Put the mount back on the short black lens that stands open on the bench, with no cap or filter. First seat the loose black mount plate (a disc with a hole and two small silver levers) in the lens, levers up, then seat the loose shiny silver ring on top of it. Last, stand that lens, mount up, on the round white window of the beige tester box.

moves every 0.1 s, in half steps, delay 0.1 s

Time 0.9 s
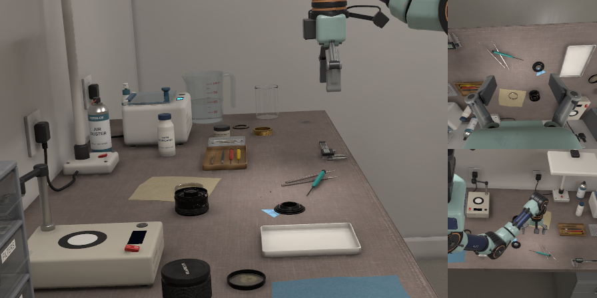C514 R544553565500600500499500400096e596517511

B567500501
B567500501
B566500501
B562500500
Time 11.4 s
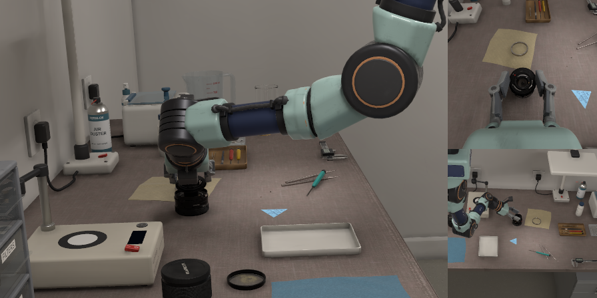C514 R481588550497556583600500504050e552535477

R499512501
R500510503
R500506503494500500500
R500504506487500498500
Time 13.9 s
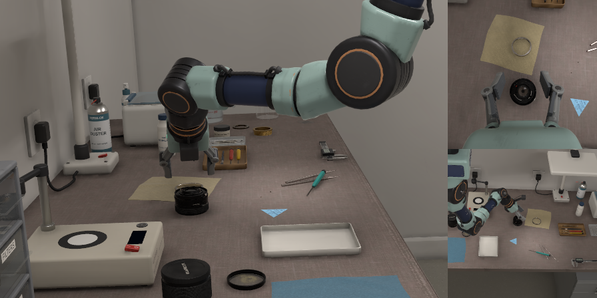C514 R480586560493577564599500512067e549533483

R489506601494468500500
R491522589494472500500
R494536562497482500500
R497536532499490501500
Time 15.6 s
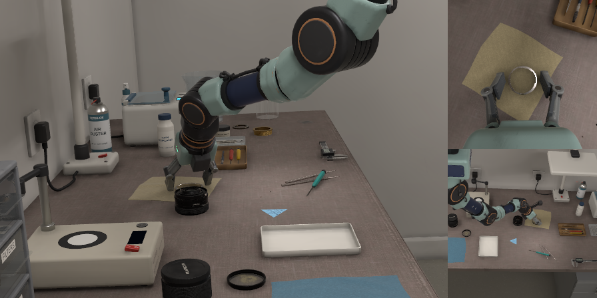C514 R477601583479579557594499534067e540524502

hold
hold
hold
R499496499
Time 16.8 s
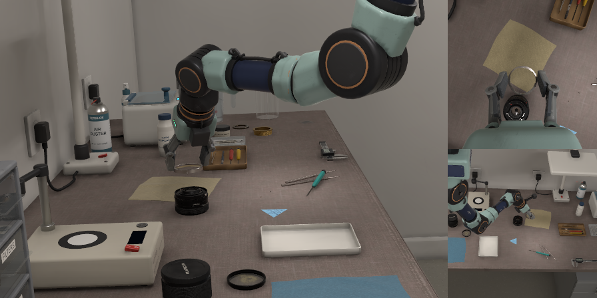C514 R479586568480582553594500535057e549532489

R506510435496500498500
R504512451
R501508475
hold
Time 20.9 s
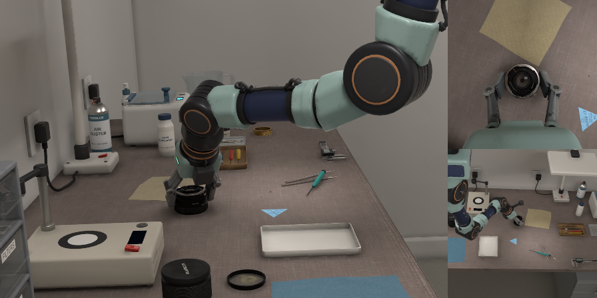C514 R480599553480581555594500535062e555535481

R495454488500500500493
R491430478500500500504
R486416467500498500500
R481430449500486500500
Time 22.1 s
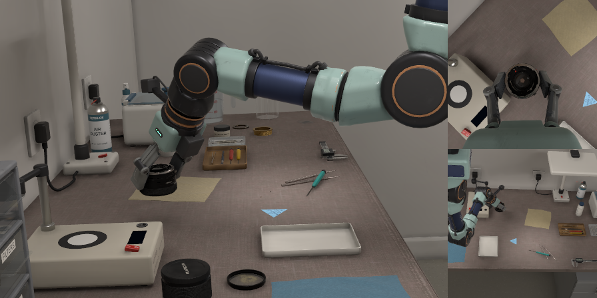C514 R468579521458581542571500571062e565538472

R470500419499464501500
R473500425499466501500
R476498435499470501500
R485498460500480500500
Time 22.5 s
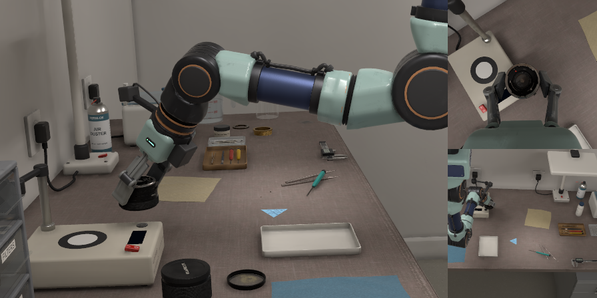C514 R462579504449581530550500587062e566538470

hold
R499500499
hold
R497500497
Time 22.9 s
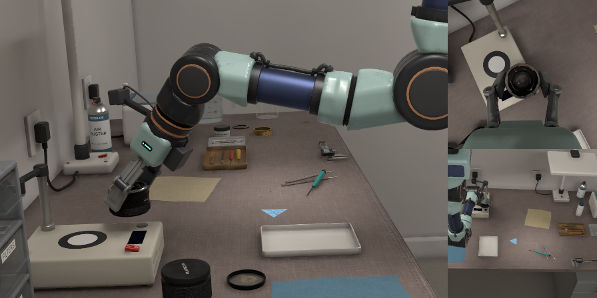C514 R460579499447581525542500591062e566538470

R481500488
R462502475
R444504465
R438506461
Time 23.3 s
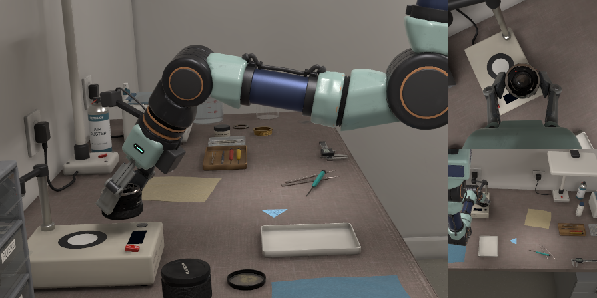C514 R456580497447581525542500591062e563538470

R444512465
R459518472
R475522482
R490522492
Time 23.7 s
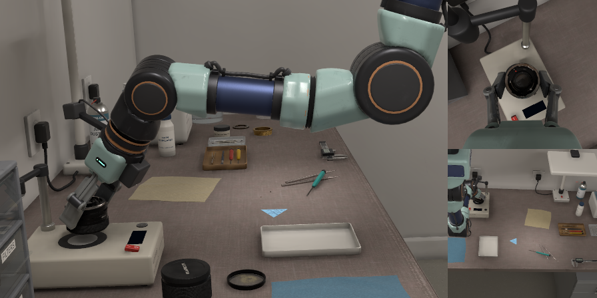C514 R445583490447581526543499590062e552536470

R499518499
R500510500499500501518
hold
R501502501499500499500
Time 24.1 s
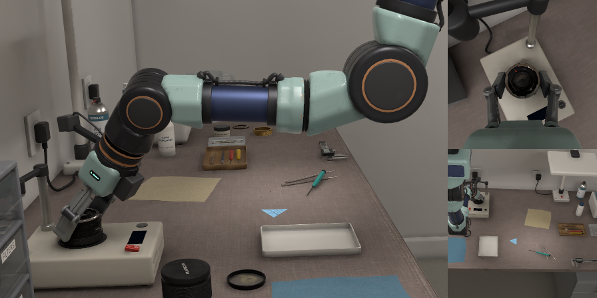C514 R443586489446581525542500591063e551535469

R501500501
hold
hold
hold
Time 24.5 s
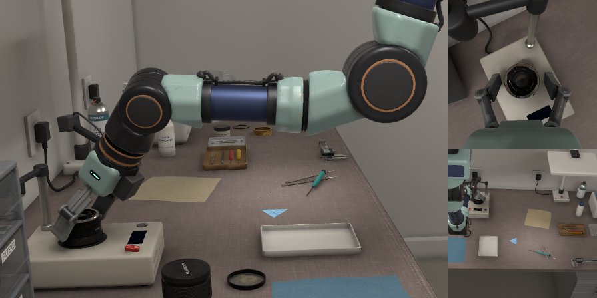C514 R443586489447581525542500591080e551535470

hold
R506478497
R513454494
R528436486
R539432484
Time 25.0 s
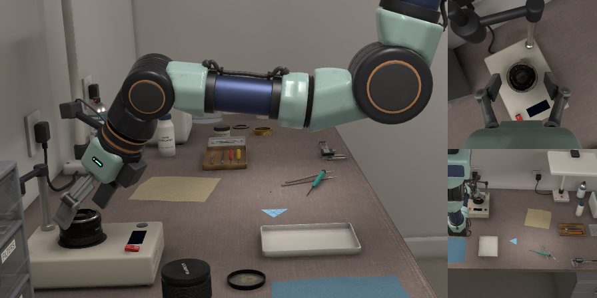C514 R446580488447581525542500591080e552536469

R545440481
R542450481
R526472487
R509490495
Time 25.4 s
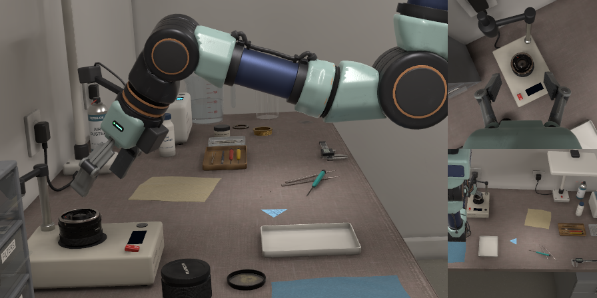C514 R454568484447581525542501591080e559537468

hold
R500500500
hold
hold
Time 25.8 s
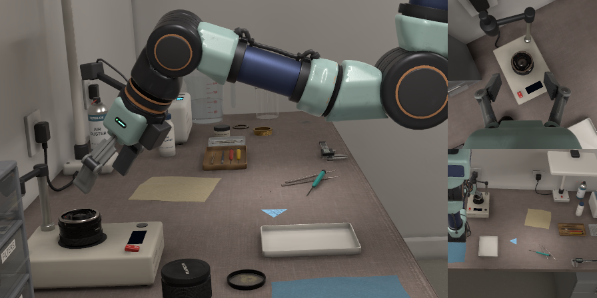C514 R455567484447581525542500591080e560537468

hold
hold
hold
hold
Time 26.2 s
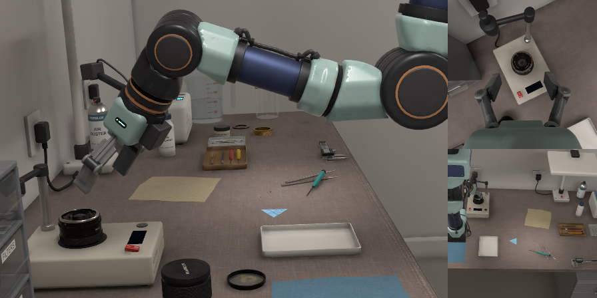C514 R455567484447581525542500591080e560537468

hold
hold
hold
hold
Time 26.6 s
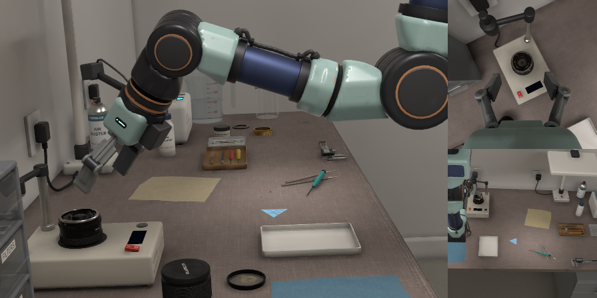C514 R455567484447581525542500591080e560537468

done
